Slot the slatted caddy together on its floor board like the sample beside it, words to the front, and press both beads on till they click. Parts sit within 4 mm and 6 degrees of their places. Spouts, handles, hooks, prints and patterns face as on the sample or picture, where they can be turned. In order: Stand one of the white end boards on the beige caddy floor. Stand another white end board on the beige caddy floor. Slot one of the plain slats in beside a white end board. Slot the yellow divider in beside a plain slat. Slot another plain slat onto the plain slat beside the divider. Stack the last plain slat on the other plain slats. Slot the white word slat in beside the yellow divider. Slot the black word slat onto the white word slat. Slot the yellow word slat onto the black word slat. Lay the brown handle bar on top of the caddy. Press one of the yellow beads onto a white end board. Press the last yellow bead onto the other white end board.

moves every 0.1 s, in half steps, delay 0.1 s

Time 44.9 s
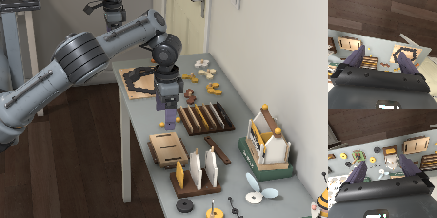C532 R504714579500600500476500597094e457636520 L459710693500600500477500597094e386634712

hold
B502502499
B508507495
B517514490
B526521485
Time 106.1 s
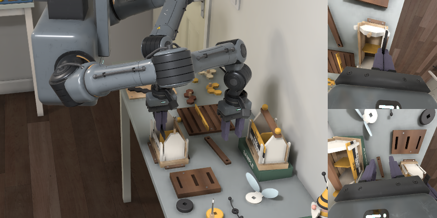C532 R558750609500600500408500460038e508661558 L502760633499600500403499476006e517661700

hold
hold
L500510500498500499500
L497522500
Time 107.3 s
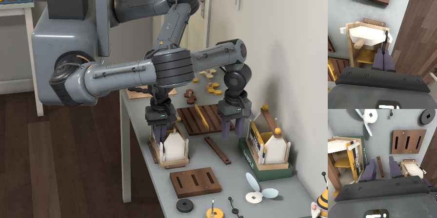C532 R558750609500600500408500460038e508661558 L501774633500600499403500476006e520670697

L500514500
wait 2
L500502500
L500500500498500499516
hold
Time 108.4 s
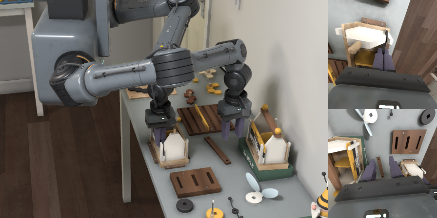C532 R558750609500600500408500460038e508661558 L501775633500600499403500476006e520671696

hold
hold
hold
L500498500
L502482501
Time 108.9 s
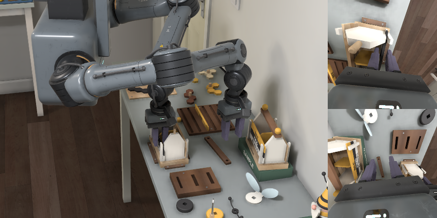C532 R558750609500600500408500460038e508661558 L501775633500600499403500476022e520671696

L503462502
L510434513
L521418526
L538432549e489450567
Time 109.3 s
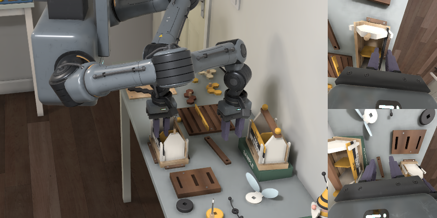C532 R558750609500600500408500460038e508661558 L503764635500600499403500476022e519666700

L554460568
L566486585
L573500593
L576506595
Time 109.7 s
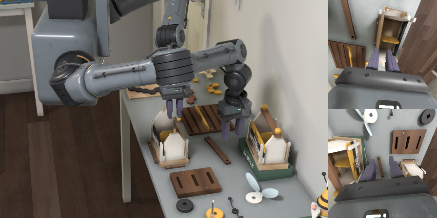C532 R558750609500600500408500460038e508661558 L517757654500600499403500476022e517659723

L576508595
L576508595
L574510594e480502565
L565528582
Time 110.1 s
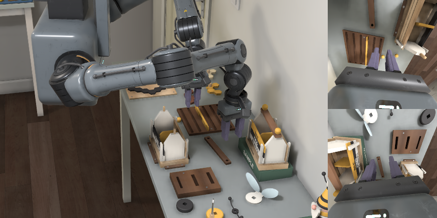C532 R558750609500600500408500460038e508661557 L532758672500600499403500476022e515660737

L552548567
L533570545
L521580526
L509582512
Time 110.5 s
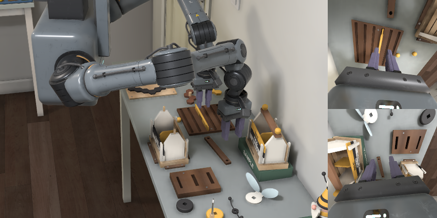C532 R558750609500600500408500460038e508661558 L542773685500600499403500476022e515668745

L503574502501500498500
L500556500
L502538501
L500518500
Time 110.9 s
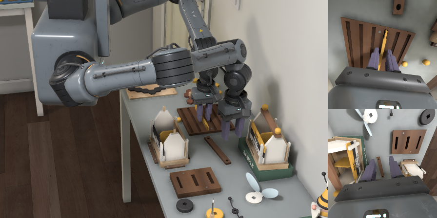C532 R558750609500600500408500460038e508661558 L543786686500600500403500476022e518676743

hold
L501500498
hold
L500500500500500500478
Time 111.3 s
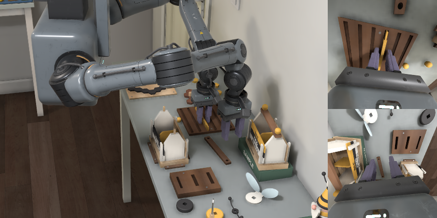C532 R558750609500600500408500460038e508661558 L543786686500600500403500476022e518677743

hold
hold
hold
hold
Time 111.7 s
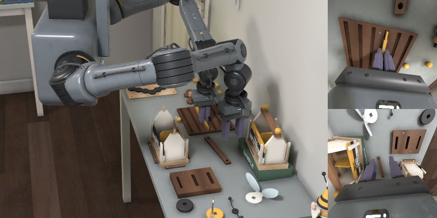C532 R558750609500600500408500460038e508661558 L543786686500600500403500476006e518677743

hold
L500498500
L500486500
L498468499
L497446498e489462502
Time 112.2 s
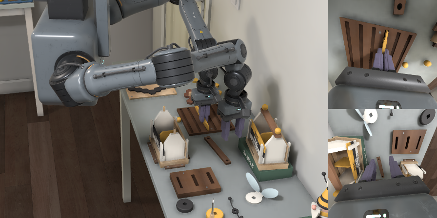C532 R558750609500600500408500460038e508661558 L543783686501600500403500476006e517675744

L493430492
L481416475
L464412455
L448426433
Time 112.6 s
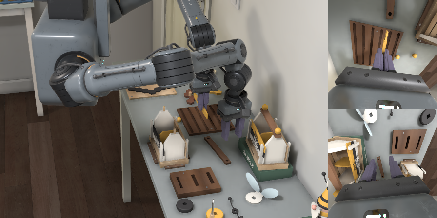C532 R558750609500600500408500460038e508661558 L538765680501600500403501476006e514664743

L436444419
L431454412e506468436
L429456411e503468430
L429456411e502472428
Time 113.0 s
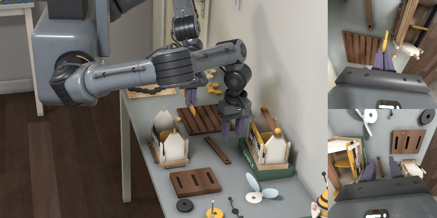C532 R558750609500600500408500460038e508661558 L526755664501600500403501476006e515658734

L431458412e498476426
L434460412e495478424
L434466415e492482421
L443492426499500502500e497496428
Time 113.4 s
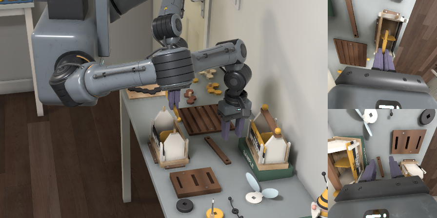C532 R558750609500600500408500460038e508661558 L509745643501600500403501476006e514651713

L455524443e502514434
L471554463
L486568479
L493556492
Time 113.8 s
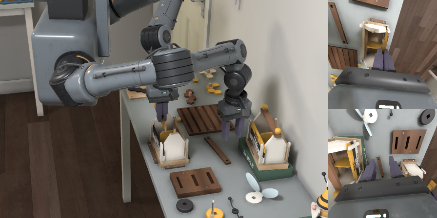C532 R558750609500600500408500460038e508661558 L502755634500600500403500476006e516657701

L498538499
L500520500
hold
hold
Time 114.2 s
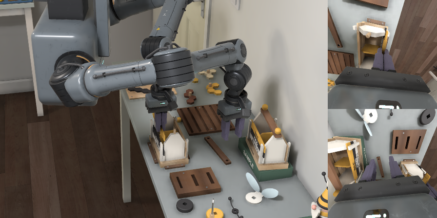C532 R558750609500600500408500460038e508661558 L501760633500600499403500476006e517660700

hold
L500510500
L500520500
L498526499
L499526502
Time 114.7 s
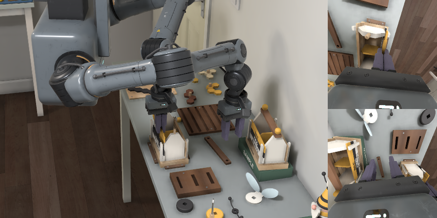C532 R558750609500600500408500460038e508661558 L501763633500600500403500476006e518663698

L500526500
L500524500
L500522500
L500518500
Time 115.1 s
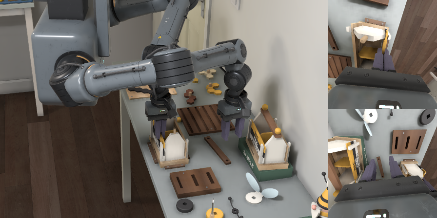C532 R558750609500600500408500460038e508661558 L501769633500600500403500476006e519666697

L500510500
hold
hold
hold
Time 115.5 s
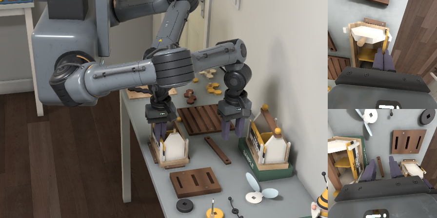C532 R558750609500600500408500460038e508661558 L501770633500600500403500476006e519667697

L500502500500500500516
hold
hold
hold
hold
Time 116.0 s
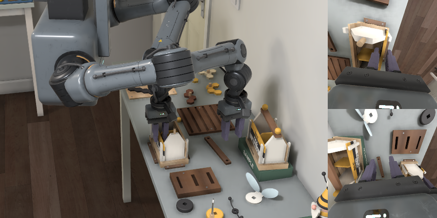C532 R558750609500600500408500460038e508661558 L501771633500600500403500476022e519667697

hold
R500502503 L500490500500500500518
R498506509 L500474500
R497512518 L501448506500498500500
R495520526 L502418511500496500500
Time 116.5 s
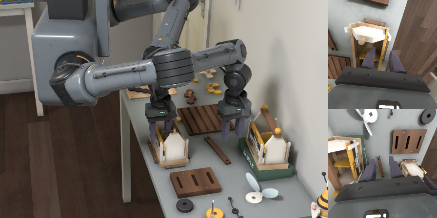C532 R558751610500600500408500460038e509661559 L501767633500600500403500476040e518663699

R495526536 L502410524500492500500e482442544
R493534545 L501424541500488500500
R492540554 L500452566502480501500
R491542558 L502482590502472501500
